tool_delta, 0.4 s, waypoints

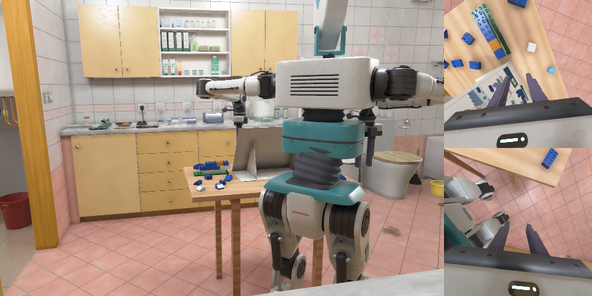R 585 330 1289, 0 100 0, 95 0 32, 46. L 91 330 1738, -1 100 0, 14 1 99, 46. Base. Camera 475, 0 19 98, 100 1 0

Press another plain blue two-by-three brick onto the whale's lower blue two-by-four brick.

R500500500 L368555472499499533500 B500500500
